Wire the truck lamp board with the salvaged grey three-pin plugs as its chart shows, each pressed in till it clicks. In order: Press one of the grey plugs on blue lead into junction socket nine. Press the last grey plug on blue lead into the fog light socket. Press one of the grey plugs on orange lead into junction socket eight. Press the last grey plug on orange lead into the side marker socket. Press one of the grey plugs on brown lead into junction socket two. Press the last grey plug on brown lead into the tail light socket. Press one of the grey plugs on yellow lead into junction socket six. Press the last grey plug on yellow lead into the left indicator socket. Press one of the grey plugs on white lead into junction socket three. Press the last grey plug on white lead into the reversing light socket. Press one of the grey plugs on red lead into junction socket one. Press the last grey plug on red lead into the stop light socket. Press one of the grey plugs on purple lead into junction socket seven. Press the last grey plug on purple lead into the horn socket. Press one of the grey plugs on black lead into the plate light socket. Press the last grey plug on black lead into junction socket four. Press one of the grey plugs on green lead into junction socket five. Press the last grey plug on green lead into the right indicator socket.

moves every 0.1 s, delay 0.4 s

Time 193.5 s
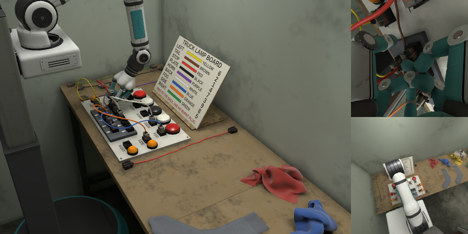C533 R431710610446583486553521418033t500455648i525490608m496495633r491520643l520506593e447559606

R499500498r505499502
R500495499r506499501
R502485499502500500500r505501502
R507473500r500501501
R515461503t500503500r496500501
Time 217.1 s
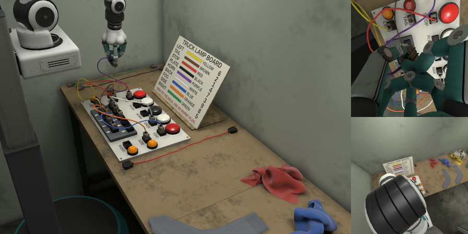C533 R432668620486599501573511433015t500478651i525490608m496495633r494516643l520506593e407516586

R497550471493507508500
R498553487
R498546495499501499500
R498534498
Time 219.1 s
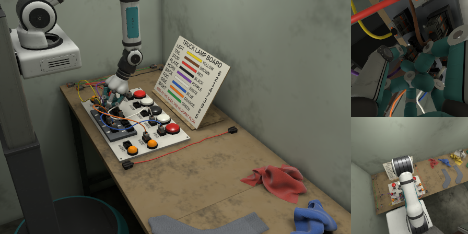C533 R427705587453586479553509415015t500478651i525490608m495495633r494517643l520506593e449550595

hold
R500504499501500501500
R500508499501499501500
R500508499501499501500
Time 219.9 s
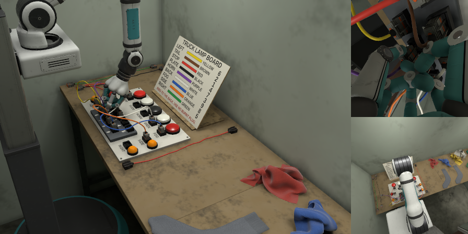C533 R427707587452585480553510416015t500478651i525490608m495495632r494517643l520506593e450552595

R500506498504499502500
R499506500498499499500
R497507502492500497500
R498508499498500501500
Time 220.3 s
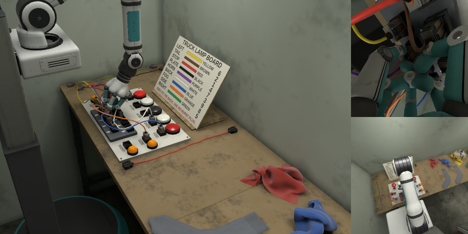C533 R427709587452586481553511416016t500478651i524491607m494494632r493517643l520506593e451554594

R499509496506499506500
R498509497500499503500m502500502
R497509501491500498500
R497510499497499501500
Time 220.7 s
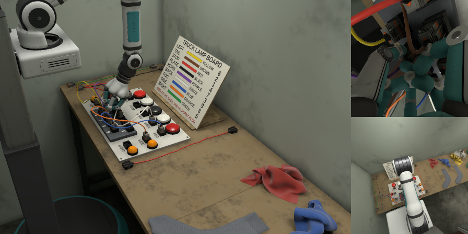C533 R427710587454586480553508415016t500479651i523491604m494494632r493516643l520506593e450554597

R499511496506499506500
R498511497499500503500
R496510501489500498500
R496510501492499500500
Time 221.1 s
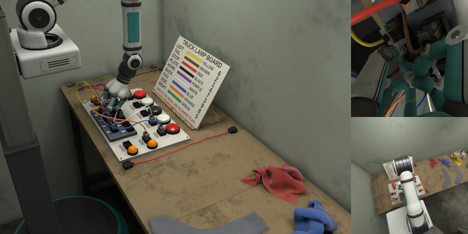C533 R428710587454587480553508415017t500479651i522490603m493494632r492516643l520506593e451554597

R497511497500499504500
hold
hold
R497510498
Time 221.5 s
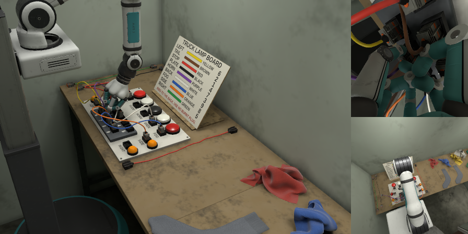C533 R428710587455587479553507416017t500479651i522491601m493493632r492516643l520506593e450554597

hold
R497510498498500503500
hold
hold
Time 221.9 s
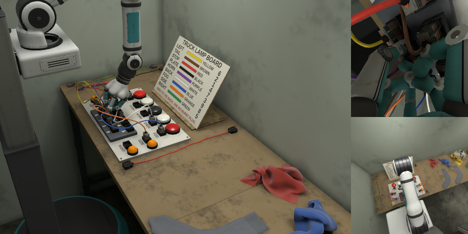C533 R428710587454587482553511416017t500478651i522490602m493493631r492516643l520506593e451555595

hold
hold
hold
hold
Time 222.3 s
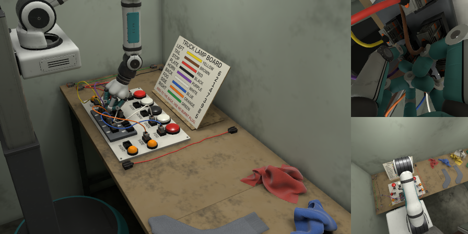C533 R428710587454587482553511416017t500478651i522490602m493493631r492516643l520506593e451555595

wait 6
R497503498
R497498498
R497498498
R498499498
Ri501500502
hold
hold
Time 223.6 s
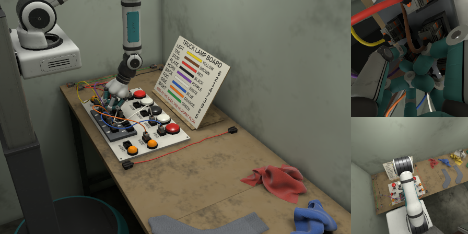C533 R428710587453587482553511416016t500479651i524490605m494494632r493517643l520506593e451554595

R499502498501500502500
R500503498503500502500
R500503497504500498500
R499503498505500493500
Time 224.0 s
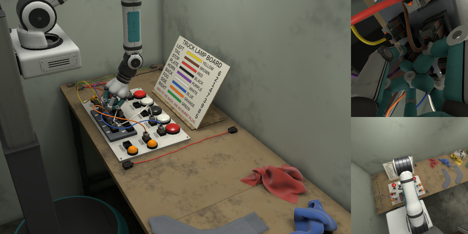C533 R427709587452586481553511416016t500479651i524490607m494494633r493517643l520506593e451554595

R498503498506500490500
R498502498506500489500
R498503499503500492500
R500503499
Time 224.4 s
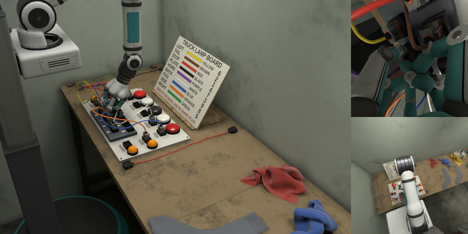C533 R428709587454588486553514416016t500478651i525490607m494493632r492516643l520506593e452553593

hold
hold
R500504500498500498500
R499505501496500497500
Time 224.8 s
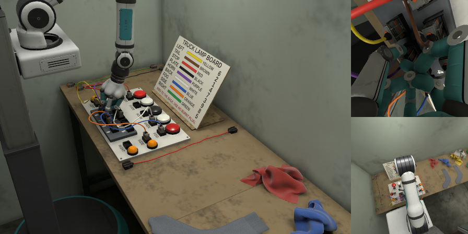C533 R427710586465593490555512417016t500478651i525491608m495493632r492516643l520506593e450549592

R500506498502501500500
R501507496508501503500
R501507498502500500500
R499507501494500496500
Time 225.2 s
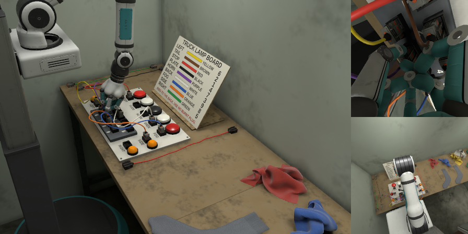C533 R427710587466593488555510417016t500478651i525491607m495493632r492516643l520506593e449550593

R500507500499500498500m501503502
R502508497507500502500m502504503
R501508498503500501500m502505503
R499507501495500497500m503506504
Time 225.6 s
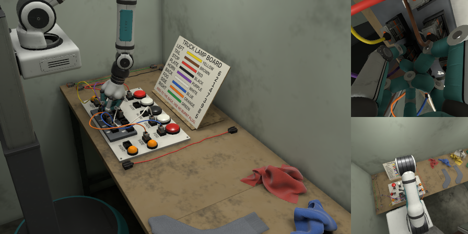C533 R427710586466593488555510417016t500477651i524491607m495493632r492515642l520506593e449550594

R499506501497500497500m503507505
R500506499502501500500m503507506
R501506497503501501500
hold
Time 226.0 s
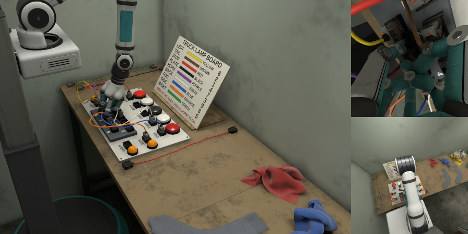C533 R427711586465593490555512417016t500477651i524491607m495494632r492515642l520506593e451551592

hold
R500503499m500499500
R500499499t500514494r504488494
R500498498
